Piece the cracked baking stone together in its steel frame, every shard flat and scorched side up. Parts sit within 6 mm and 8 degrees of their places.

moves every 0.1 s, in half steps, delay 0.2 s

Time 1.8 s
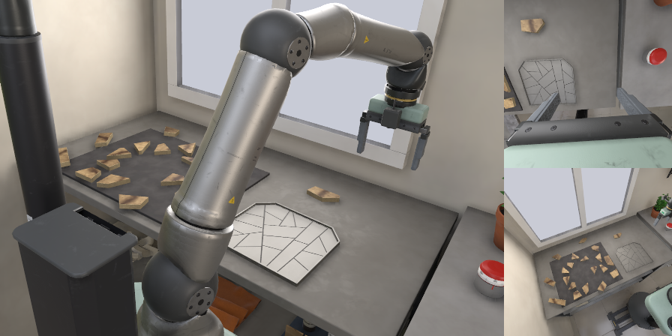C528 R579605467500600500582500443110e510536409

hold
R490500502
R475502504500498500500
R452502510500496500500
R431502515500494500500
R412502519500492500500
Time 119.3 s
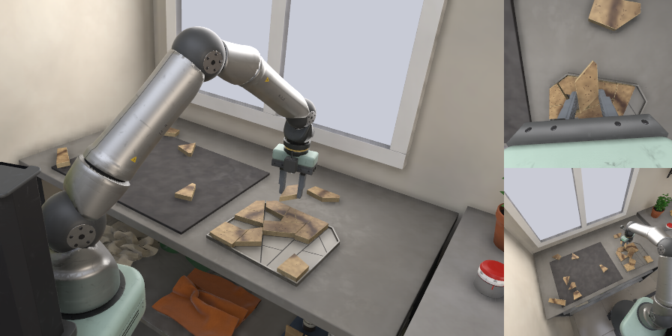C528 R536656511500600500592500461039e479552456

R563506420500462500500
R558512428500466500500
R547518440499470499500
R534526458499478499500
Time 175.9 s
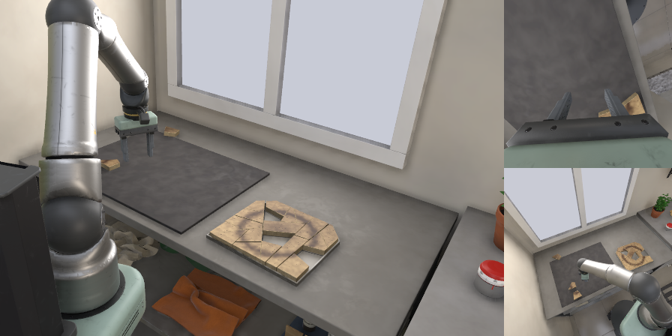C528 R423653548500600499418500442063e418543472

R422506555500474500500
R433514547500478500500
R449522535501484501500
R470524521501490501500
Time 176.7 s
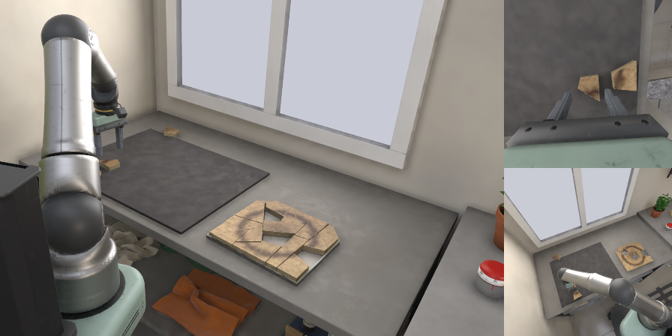C528 R399659565500600500437500422063e408556486

hold
hold
R500510500500498500500
R500522500
R500530500500498500500
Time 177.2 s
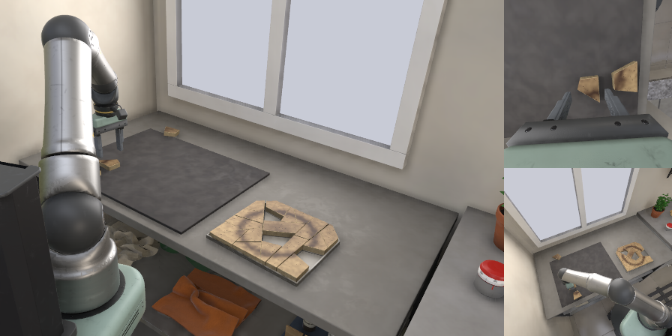C528 R399660564500600500437500422063e408556486

R499528499
R499522499
R500516500
R500508500
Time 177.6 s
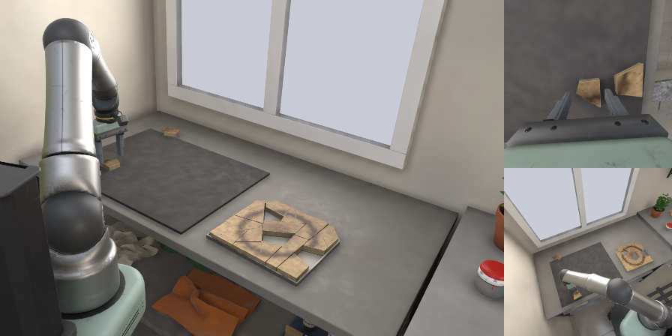C528 R400664564500600500438500421063e407558488

hold
R500500500
hold
R500500500500500500460
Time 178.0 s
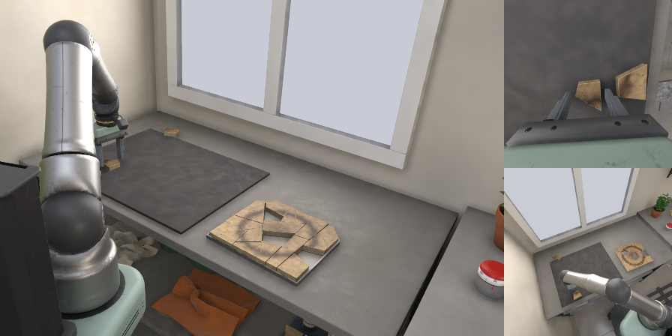C528 R399667564500600500438500421063e407559489

R500500500500500500460
R500500500500500500460
R500500500500500500490
R500498500500500500490
R500484500500500500490
R504468498
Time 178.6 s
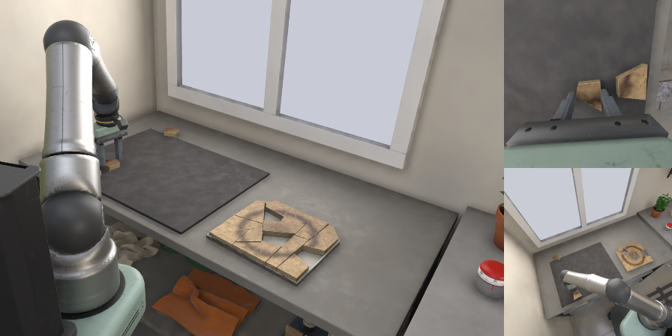C528 R399667564500600500438500421048e407559489

R522458488500504500500
R546456477500510500500e528464469
R572464466500516500500
R589480457500520500500
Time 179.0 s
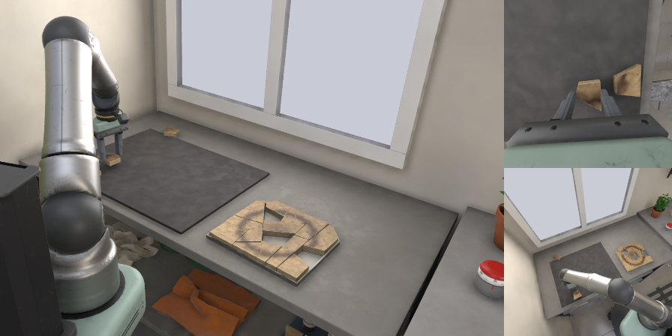C528 R401662563500600500437500422048e408556486

R596492452500522500500
R599496452499522499500
R599498452499522499500
R599500452500522500500
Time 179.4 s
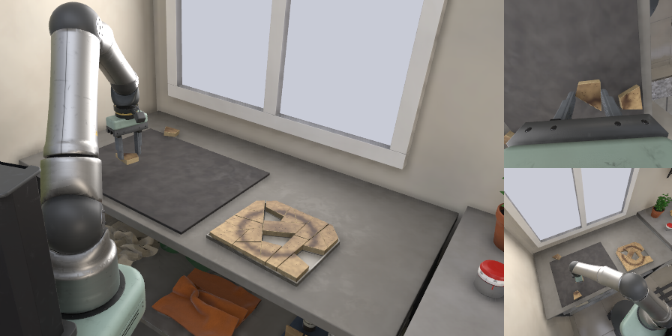C528 R419656554500600501427500432048e416548478

R597500451500522500500
R596500452499522501500
R596500452500520500500
R599500452499520499500
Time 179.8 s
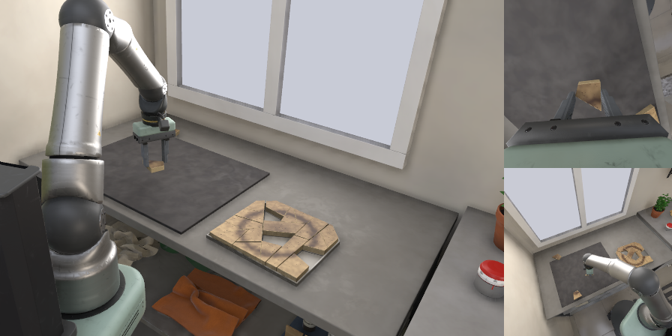C528 R441656544500600500416500445048e424543473

R597498454499522499500
R597498454500522500500
R597500451500522500500
R597500451500522500500
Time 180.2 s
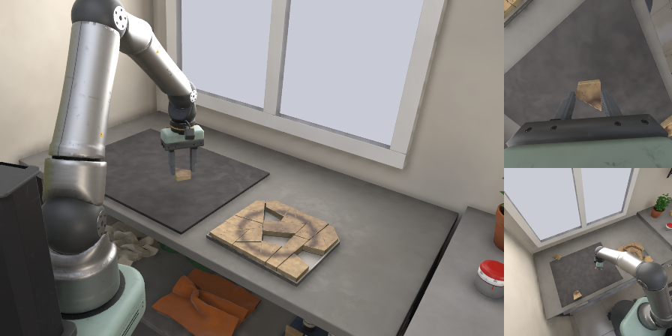C528 R462656533500600500409500459048e431541470

R597500454500520500500
R597500454499520499500e544504494
R596500452499522499500e544506494
R597500451500522500500
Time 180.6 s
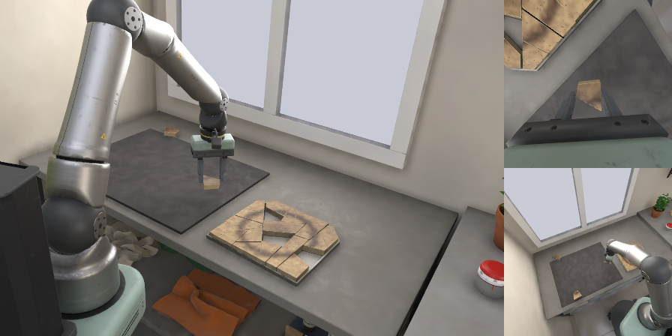C528 R481656524500600500404500473048e439541468

R599500452501522499500
R596502455501522499500
R589506457500520500500
R576512462500516500500
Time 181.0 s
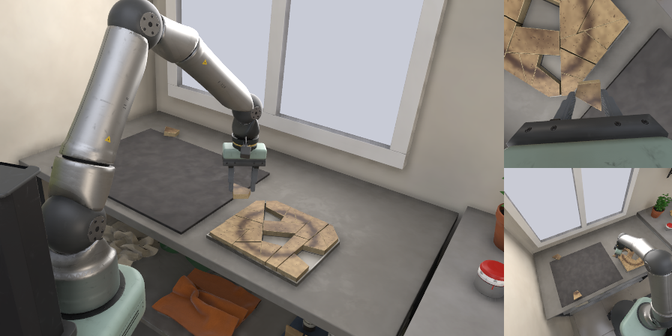C528 R505656512500600500400500491048e449543467

R560520471499512499500
R542524479499510499500
R521524489
R507520495
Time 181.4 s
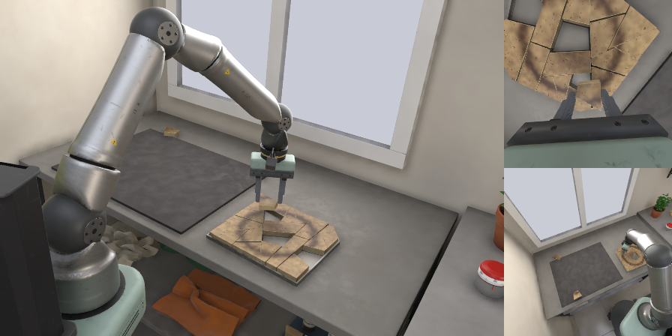C528 R522659504500600500400500504048e458547469

R500510500
hold
hold
R500500500
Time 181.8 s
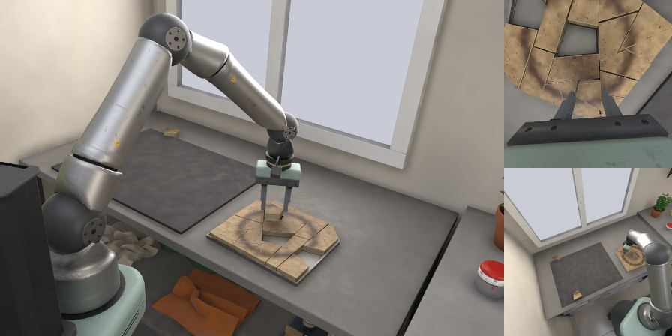C528 R525663502500600499400500507048e461550470

R500502500
R500506500
R500508500
R501510499
R499510499
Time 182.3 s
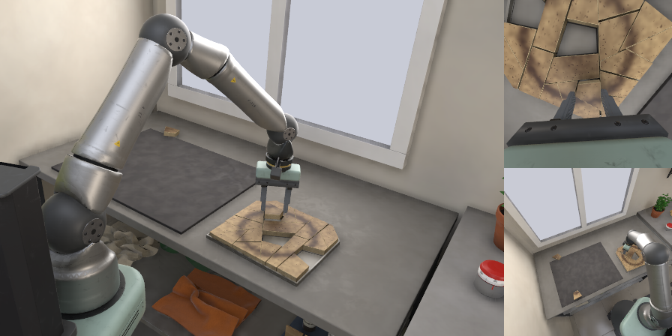C528 R525664502500600499400500506048e461550471

R499510499
R500510500
R500510500
R500506500
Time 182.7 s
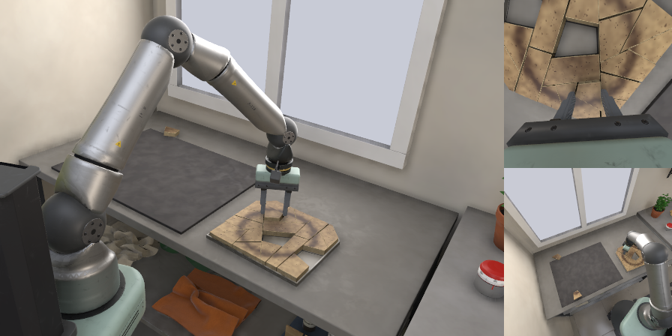C528 R525666502500600499400500507048e461551471

R500502500
hold
hold
R500500500501500501510
R500500500501500501506
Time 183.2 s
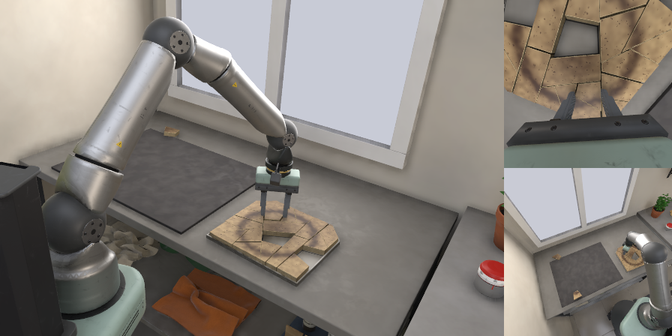C528 R525668502500600500400500506048e462552472

hold
hold
hold
hold
hold
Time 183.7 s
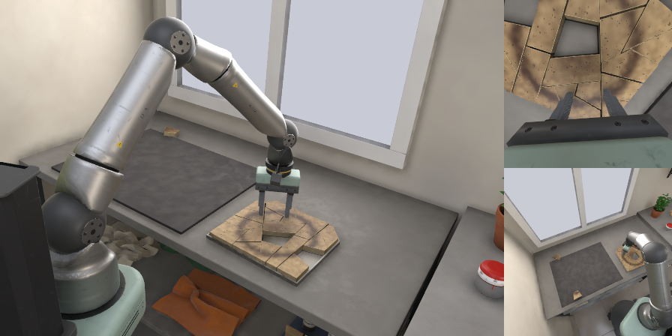C528 R525668502500600500400500506058e462551471

hold
R500498500
R500484500
R497466503
R491446513501500499500
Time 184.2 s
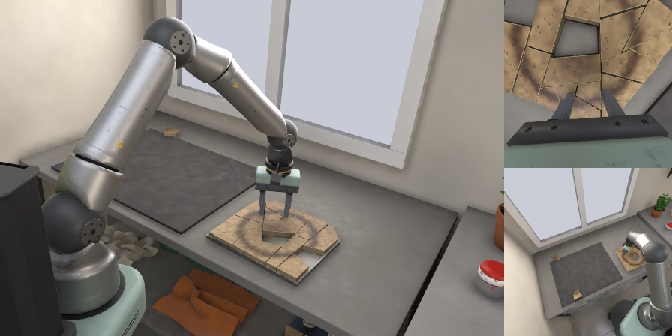C528 R525667502500600500400500506054e462551471

R483432528503500497500
R468436552507498495500
R452452576510498495500
R443472589510498495500
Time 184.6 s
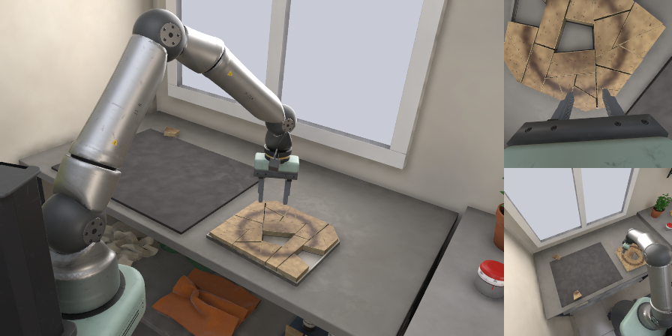C528 R523657505501600501400501507054e457547468

R440486592513500495500
R439496593514500497500
R439500593514498497500
R439502596514498497500
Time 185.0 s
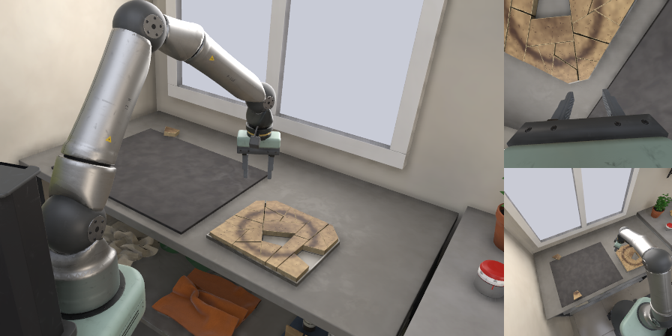C528 R512649523505599509400504506054e448544469

R439500596514498499500
R439500596516498501500
R440500594516498501500
R437500594514498502500
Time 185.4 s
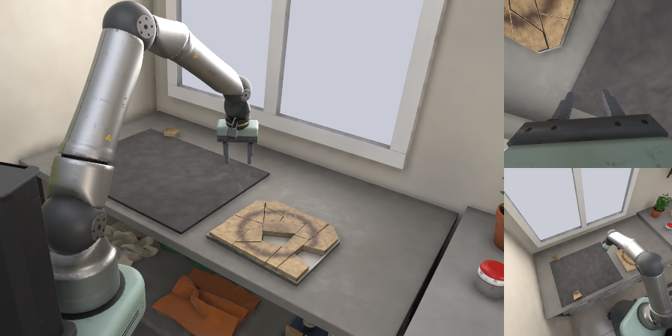C528 R498649544506598520400505505054e443546474

R439500593514498502500
R440500594516498504500e491522527
R439500596516498504500e491524530
R440500594516498504500e489528533
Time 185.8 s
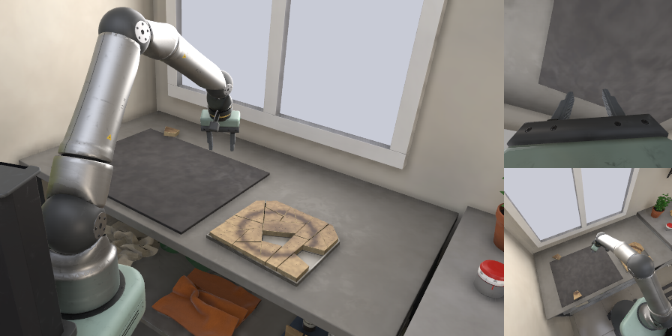C528 R485649565505595530400504504054e439550480

R437500594516498504500e487532534
R439500596514498505500
R439500596514498505500
R437500594514498505500
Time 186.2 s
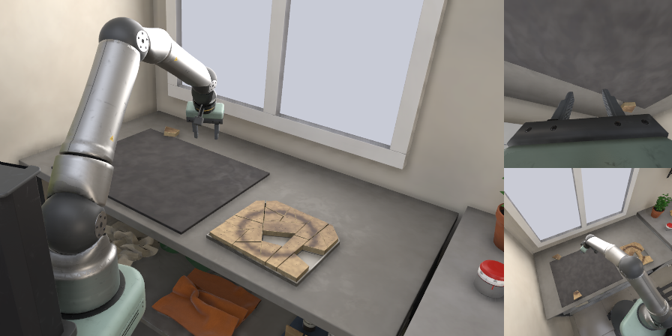C528 R471649586501591541400500503054e436557488

R437500594514498505500
R439500596516496506500
R440500594516496506500
R440502594516498506500
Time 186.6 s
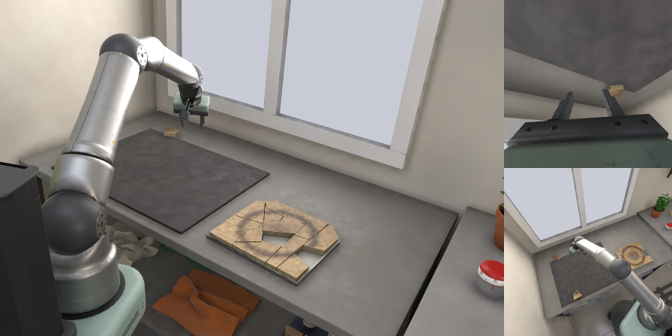C528 R457649607497587550400496501054e433567497

R440508594513498507500
R447518587513498507500
R456528574512498505500
R471538549507498504500
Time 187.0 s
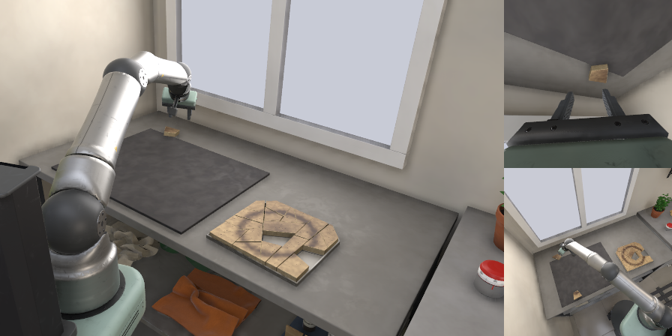C528 R443650628492581558400491498054e431585507

R484544529506498503500
R495536512
R499524504
R499512501
